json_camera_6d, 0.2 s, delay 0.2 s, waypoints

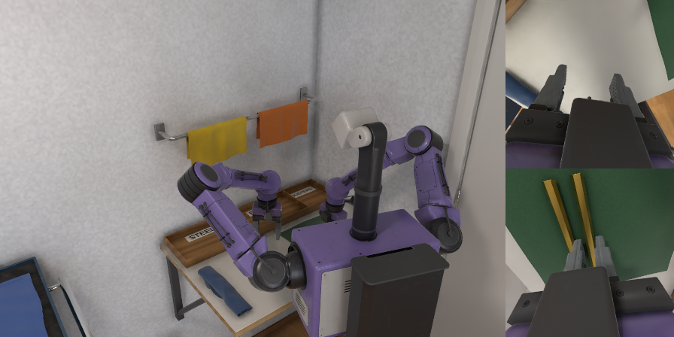R 292 247 1624, -3 85 52, -57 -45 69, 18. L 52 232 1510, 3 89 46, 98 6 -17, 65. Base. Camera 1001, -3 -89 -45
{"right": {"position": [0.292, 0.247, 1.624], "rotation": [-0.824, 0.278, -0.494, -0.566, -0.446, 0.693], "gripper": 0.018}, "left": {"position": [0.052, 0.232, 1.510], "rotation": [0.174, -0.453, 0.874, 0.984, 0.057, -0.166], "gripper": 0.065}, "base": [0.000, 0.000, 0.000]}

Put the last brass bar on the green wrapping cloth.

{"right": {"position": [0.307, 0.232, 1.633], "rotation": [-0.905, 0.231, -0.356, -0.424, -0.498, 0.756], "gripper": 0.018}, "left": {"position": [0.051, 0.232, 1.510], "rotation": [0.165, -0.455, 0.875, 0.986, 0.047, -0.161], "gripper": 0.065}, "base": [0.000, 0.000, -0.001]}
